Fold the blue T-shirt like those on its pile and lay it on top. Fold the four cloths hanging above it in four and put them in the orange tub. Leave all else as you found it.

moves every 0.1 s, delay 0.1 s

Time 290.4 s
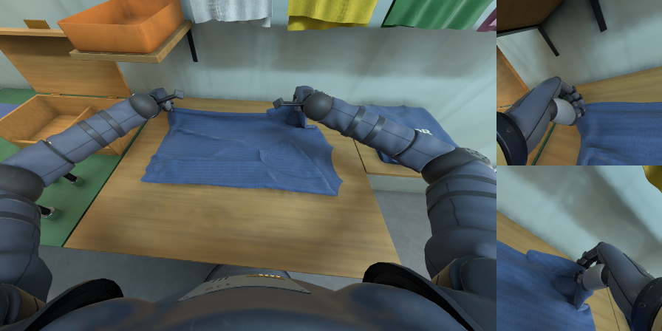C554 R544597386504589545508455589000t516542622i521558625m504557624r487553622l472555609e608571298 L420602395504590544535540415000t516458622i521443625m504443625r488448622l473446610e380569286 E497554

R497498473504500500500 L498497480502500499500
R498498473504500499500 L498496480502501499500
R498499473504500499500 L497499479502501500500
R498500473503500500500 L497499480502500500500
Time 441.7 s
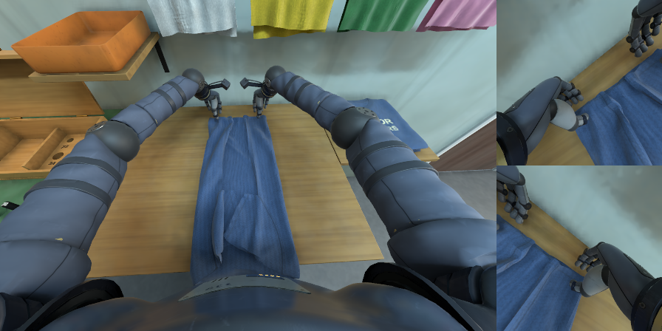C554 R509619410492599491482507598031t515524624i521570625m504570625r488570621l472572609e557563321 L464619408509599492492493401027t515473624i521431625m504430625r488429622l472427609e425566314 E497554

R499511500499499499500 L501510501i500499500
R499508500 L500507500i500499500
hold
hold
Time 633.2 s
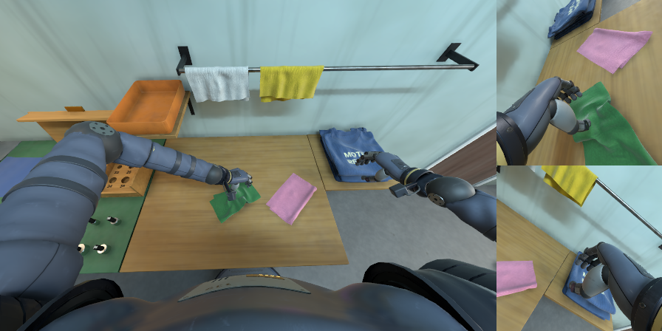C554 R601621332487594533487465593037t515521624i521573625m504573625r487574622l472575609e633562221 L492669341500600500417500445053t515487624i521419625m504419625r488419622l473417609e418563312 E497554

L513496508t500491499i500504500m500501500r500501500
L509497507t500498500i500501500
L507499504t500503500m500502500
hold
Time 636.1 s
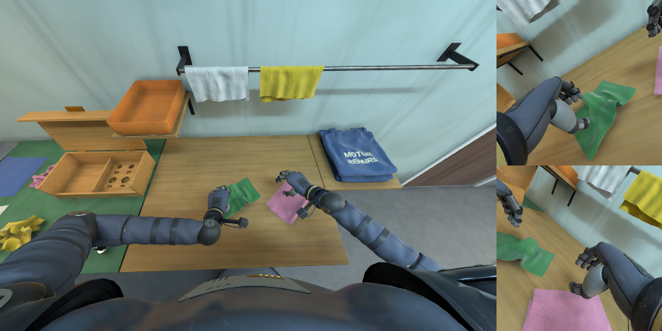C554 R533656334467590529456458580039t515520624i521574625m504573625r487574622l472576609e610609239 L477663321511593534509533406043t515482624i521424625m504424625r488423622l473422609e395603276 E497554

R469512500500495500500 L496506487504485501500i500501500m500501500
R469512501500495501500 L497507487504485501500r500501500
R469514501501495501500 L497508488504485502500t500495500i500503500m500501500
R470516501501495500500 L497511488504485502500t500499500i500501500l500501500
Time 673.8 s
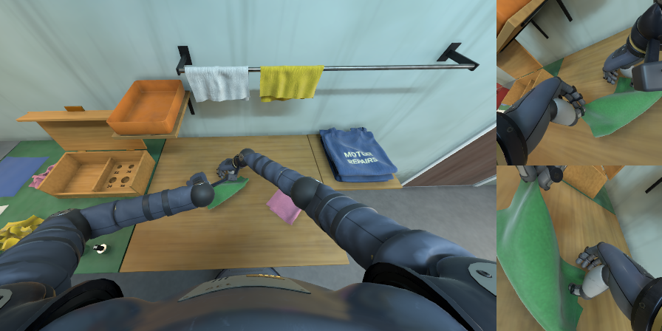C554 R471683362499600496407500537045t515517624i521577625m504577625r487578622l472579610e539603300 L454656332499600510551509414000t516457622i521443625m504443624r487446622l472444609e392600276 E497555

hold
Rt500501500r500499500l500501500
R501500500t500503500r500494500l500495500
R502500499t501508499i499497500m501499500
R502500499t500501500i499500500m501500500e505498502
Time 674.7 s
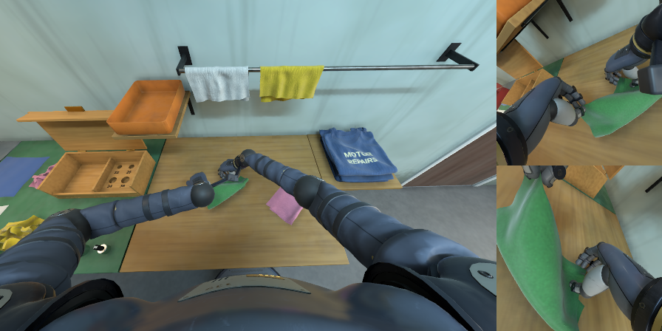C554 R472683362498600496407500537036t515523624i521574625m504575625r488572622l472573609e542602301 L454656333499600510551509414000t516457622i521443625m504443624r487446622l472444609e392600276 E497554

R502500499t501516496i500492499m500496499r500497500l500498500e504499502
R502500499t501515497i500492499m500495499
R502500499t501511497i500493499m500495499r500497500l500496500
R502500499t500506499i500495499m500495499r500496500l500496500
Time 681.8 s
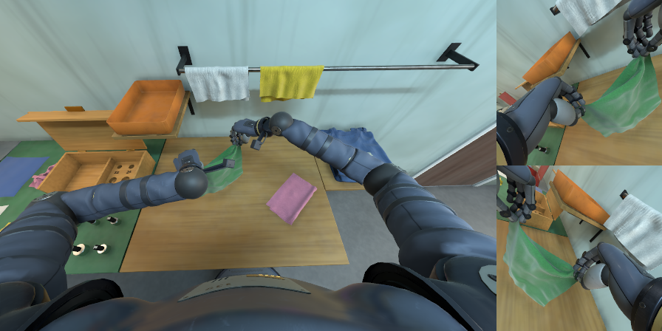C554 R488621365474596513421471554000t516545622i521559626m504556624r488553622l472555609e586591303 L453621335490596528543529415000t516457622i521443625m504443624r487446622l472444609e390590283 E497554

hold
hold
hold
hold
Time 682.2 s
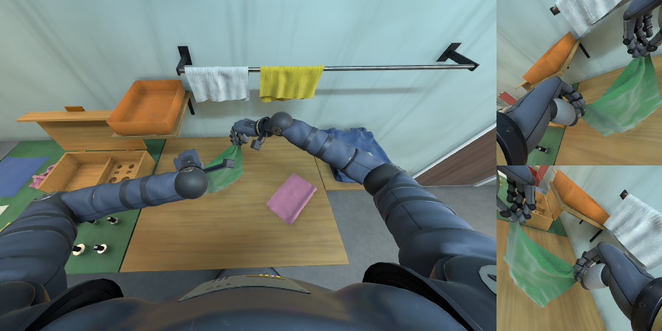C554 R488621365474596513421471554000t516545622i521559626m504556624r488553622l472555609e586591303 L453621335490596528543529415000t516457622i521443625m504443624r487446622l472444609e390590283 E497554

hold
hold
hold
hold
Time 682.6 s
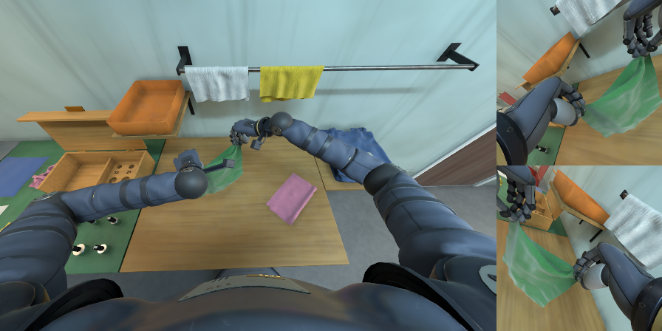C554 R488621365474596513421471554000t516545622i521559626m504556624r488553622l472555609e586591303 L453621335490596528543529415000t516457622i521443625m504443624r487446622l472444609e390590283 E497554

hold
hold
R498500503500501500500 L496500503500501500500
R496500508500502500500 L492501508500502500500
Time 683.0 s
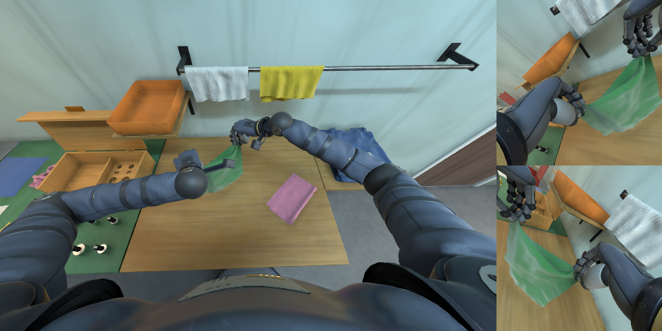C554 R488621365474596513421471554000t516545622i521559626m504556624r488553622l472555609e585591303 L453621335490596528543529415000t516457622i521443625m504443624r487446622l472444609e389590283 E497554

R493501513500503500500 L487504513500502500500
R492503515500503500500 L485507516500503500500e486489493
R493507514500503500500 L486511515500503500500
R496511511501503500500 L490515511501503500500
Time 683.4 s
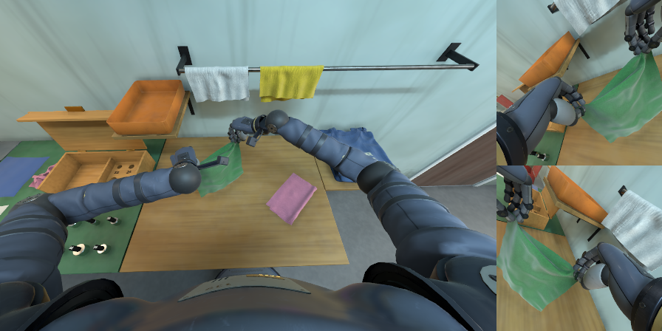C554 R485622370474596514423471557000t516545622i521559626m504556624r488553622l472555609e582591305 L448622340491596528540529413000t516457622i521443625m504443624r487446622l472444609e385587281 E497554

R502516502 L498519502
R507519493 L504520493
R509520489 L508520488
R510519488e512506490 L510519487
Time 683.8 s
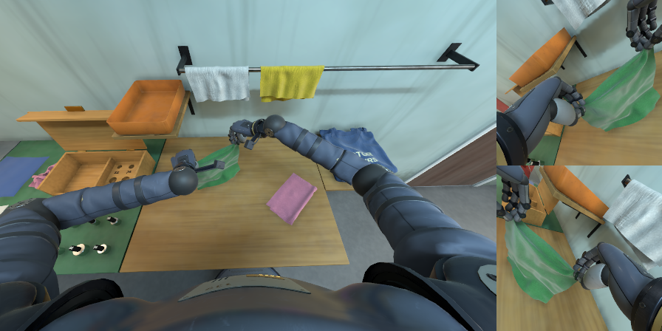C554 R486628371475596515424471559000t516545622i521559626m504556624r488553622l472555609e581593303 L447630342492595529538530412000t516457622i521443625m504443624r487446622l472444609e384589278 E497554

R511519487 L510518487
R511518486499500500500 L510517486499500499500
R512518485 L511517485
R512516485 L512515486e508509500
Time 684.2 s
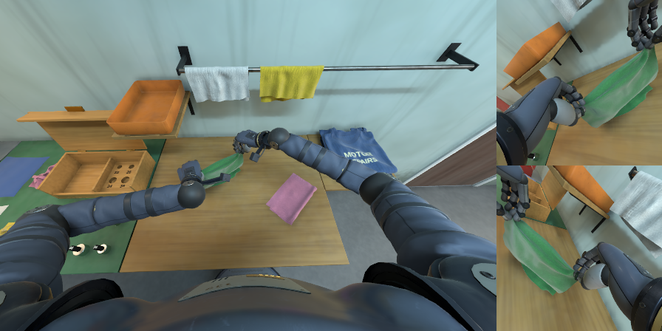C554 R490637365474596515425471559000t516545622i521559626m504556624r488553622l472555609e587597297 L451639335492596528538529412000t516457622i521443625m504443624r487446622l472444609e387595276 E497554

R512515484499500499500 L512515485499500500500
R512515484 L511515485
R512515484499500499500 L511515485499500500500
R512515484499500499500 L511514486498500499500
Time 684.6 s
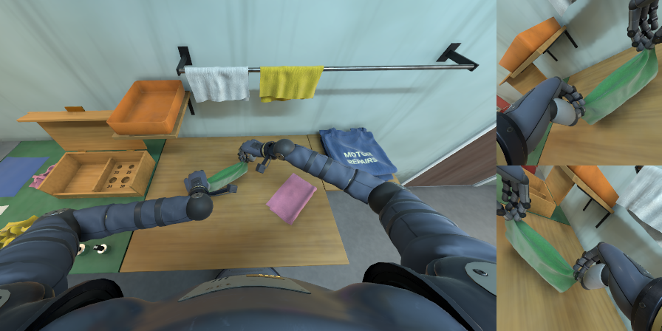C554 R496644358475596514424472559000t516545622i521559626m504556624r488553622l472555609e592600292 L456646329492596527538528412000t516457622i521443625m504443624r487446622l472444609e391600275 E497554

R512515484499500499500 L512514485
R513516484499500498500 L512514485
R512515484 L512515485498500499500
R512515484499500498500 L512515485e509509499
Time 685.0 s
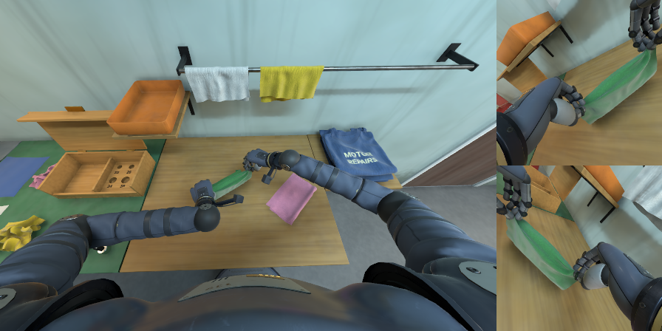C554 R501651351478597513424475560000t516545622i521559626m504556624r488553622l472555609e597602286 L461652322494596526538526411000t516457622i521443625m504443624r487446622l472444609e395605273 E497554

R512515485498500498500 L512515484498500499500
R512515485498500498500m501498499 L512513485498500499500
R511513486498500498500 L511513486497500499500
R509511487 L509511488
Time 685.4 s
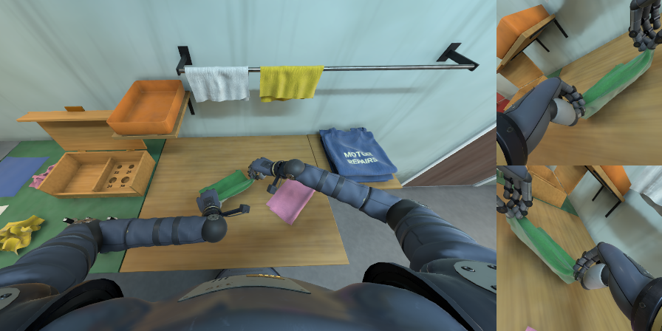C554 R506657346480597511423477560000t516545622i521559626m504556624r488553622l472555609e600602282 L466658316495597523539523411000t516457622i521443625m504443624r487446622l472444609e398608273 E497554

R507509491499500499500 L507508491498500499500
R505506494499500499500 L505505493
R503503497 L502503497
hold
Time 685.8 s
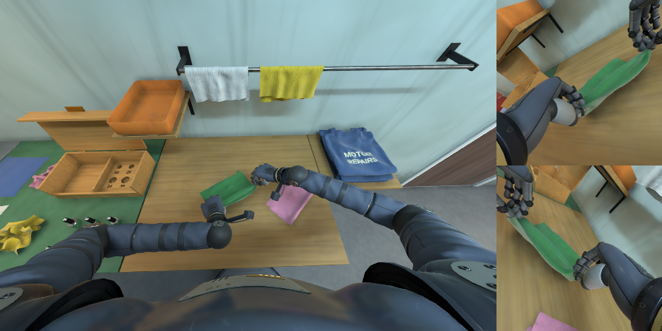C554 R509660341481598509423480560000t516545622i521559626m505556624r488553622l472555609e602603279 L469661312496598520539520410000t516457622i521443625m504443624r487446622l472444609e401611271 E497554

L500500500
hold
hold
R496495505 L497495504
R492489510 L492489509501501500500
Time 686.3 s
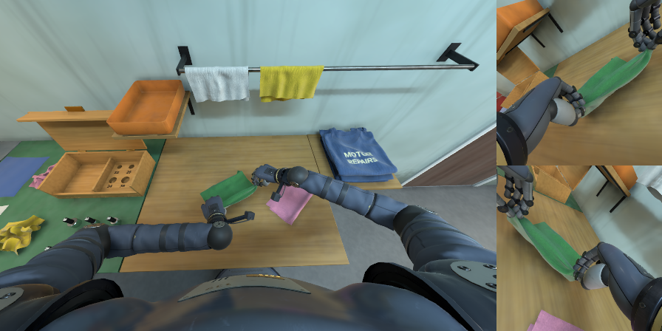C554 R509660342482598509423480561000t516545622i521559626m505556624r488553622l472555609e601603280 L469661312496598520539520410000t516457622i521443625m504443624r487446622l472444609e401610271 E497554

R488482515501501501500 L487483515502502501500e487486508
R485478518502502502500 L485479519
R485476520502502502500 L485477522502502501500
R486476521502502502500 L486477523502502501500
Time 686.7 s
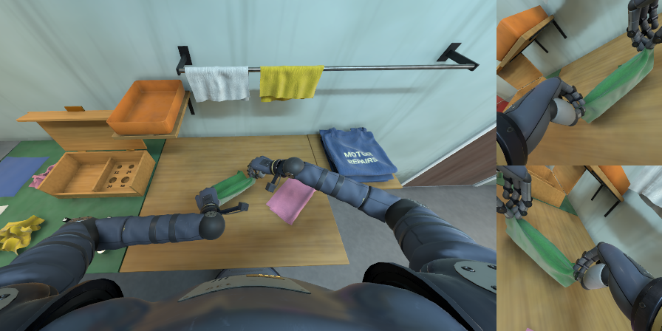C554 R504653348480597511424478562000t516545622i521559626m505556624r488553622l472555609e599602283 L464654319496597522537522410000t516457622i521443625m504443624r487446622l472444609e397606273 E497554

R488476521502502502500 L486477523503502501500
R490476521502503502500 L487477523503503501500
R492476521502503502500 L489477525503503501500e489481508
R494477521502503502500 L490477525503503501500e490481509
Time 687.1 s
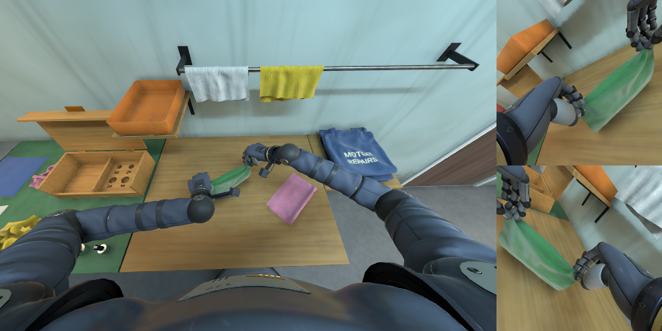C554 R499642357478596514427474564000t516545622i521559626m505556624r488553622l472555609e594601289 L458644329495596526533526409000t516457622i521443625m504443624r487446622l472444609e390599276 E497554

R496477520502503502500 L491476525503503501500
R496476519503504503500 L493476524503503501500
R497475519503504503500 L493476524504504501500
R498476519503504503500 L493477525504505501500
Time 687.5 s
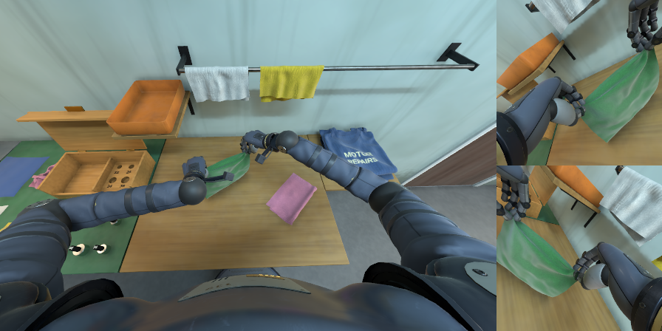C554 R497632366475595519432469566000t516545622i521559626m505556624r488553622l472555609e590599294 L455633340495595531528531409000t516457622i521443625m504443624r487446622l472444609e387592279 E497554

R497480521503504503500 L494479527504505501500
R497484523503505503500 L494484529504504501500e496487506
R498490525503505503500 L493489532504504501500e497488506
R498495527503504502500 L493494534504504501500e499491506
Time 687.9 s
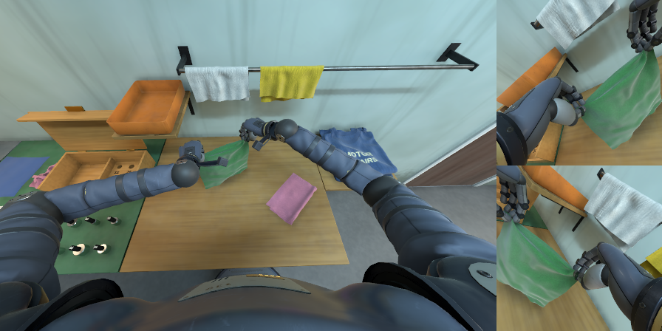C554 R496624376472593524438463569000t515545622i521559626m505556624r488553622l472555609e587597298 L452625353495593536521537409000t516457622i521443625m504443624r487446622l472444609e384586281 E497554

R498497529503504502500 L494497535504504500500e501494506
R497497528503504502500 L495499534504504500500e503496506
R497499526502504502500 L495499531503503500500
R498499522502503501500 L496499526502503501500
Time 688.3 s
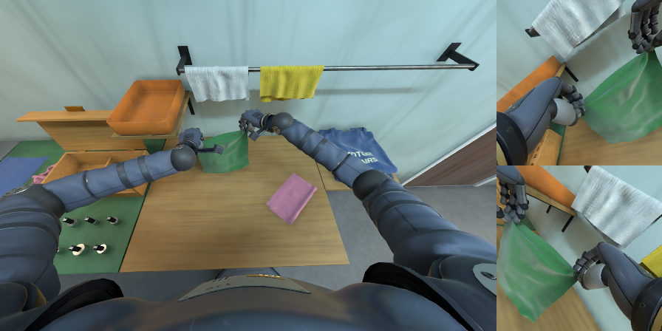C554 R494623388471591529443459571000t515545622i521559626m505556624r488553622l472555609e581596302 L449624368497591541516541410000t516457622i521443625m504443624r487446622l472444609e385583284 E497554

R499500517502502501500 L497499519502502501500
R500500512 L499499513502501500500
L500499507
R500499501
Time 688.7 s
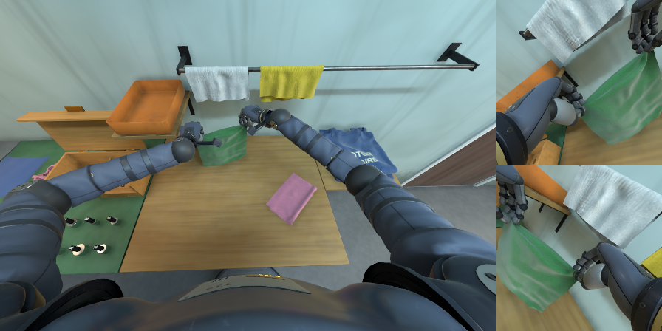C554 R494623395471590532445457572000t515545622i521559626m505556624r488553622l472555609e576594305 L448624376498590544513543411000t516457622i521443625m504443624r487446622l472444609e387582286 E497554

hold
hold
hold
R502505496 L501505496
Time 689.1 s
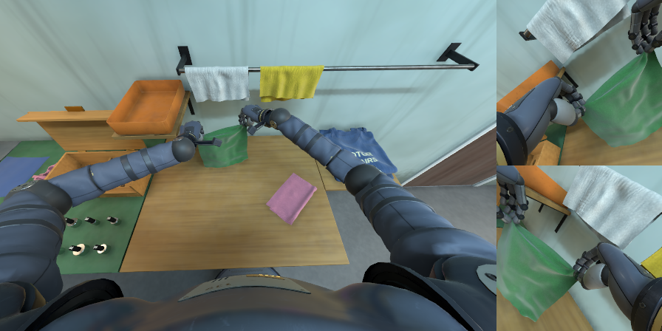C554 R494622395471590532445457572000t515545622i521559626m505556624r488553622l472555609e576594305 L448624376498590544513544411000t516457622i521443625m504443624r487446622l472444609e387582286 E497554

R504509492 L503509491
R506513486 L506513486
R508514481 L508515481
R510513477e517510484 L510513478e500506495
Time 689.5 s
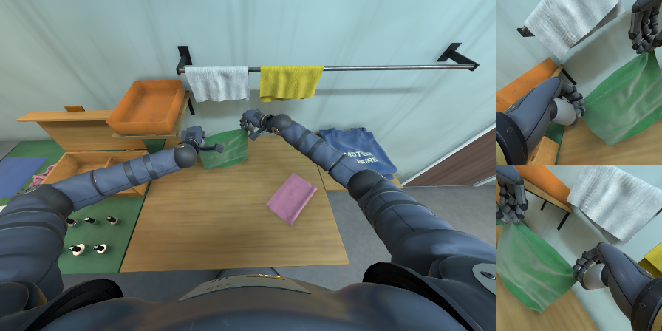C554 R496628390471590532445457572000t515545622i521559626m505556624r488553622l472555609e580598300 L451629371498590544513544411000t516457622i521443625m504443624r487446622l472444609e387586284 E497554

R510509476e518508484 L510509476
R510507476 L510506476499500500500
R510505475499500499500 L510506475498500500500
R511504475498500499500 L511504476498500500500
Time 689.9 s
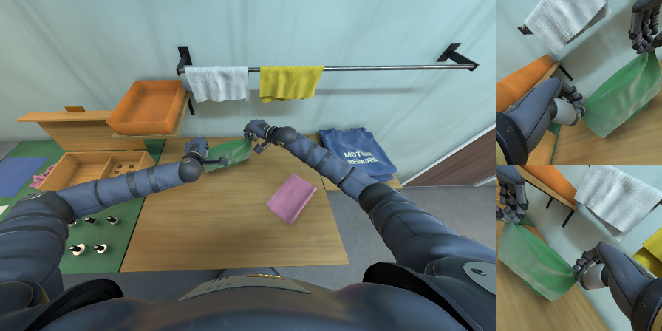C554 R501631379471590532445457572000t515545622i521559626m505556624r488553622l472555609e587602293 L455633360498590543513543411000t516457622i521443625m504443624r487446622l472444609e387588282 E497554

R511505475498500499500 L511504476498500500500
R510508476498500499500 L510507477498500500500
R509510477498500498500 L510510478497500499500e502506497
R509512478497500498500 L509512478496500499500e503506498
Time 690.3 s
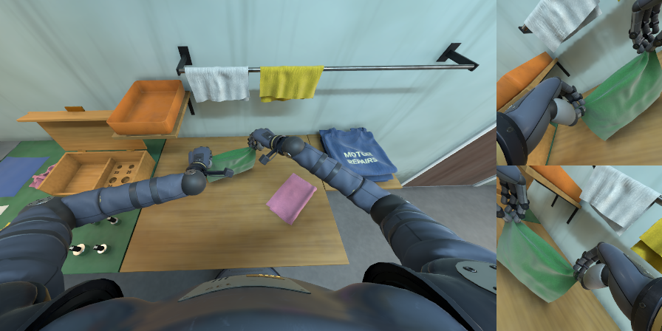C554 R505634369473592529445460573000t515545622i521559626m505556624r488553622l472555609e593605286 L459636350498592540514540409000t516457622i521443625m504443624r487446622l472444609e388592280 E497554

R509514478497500498500 L509514479496500499500e503508497
R509515479497500498500 L509516480496500500500e504509496
R508516480497500498500 L509516480496500500500e505509496
R508517480496499497500 L509515480496500499500e505509496
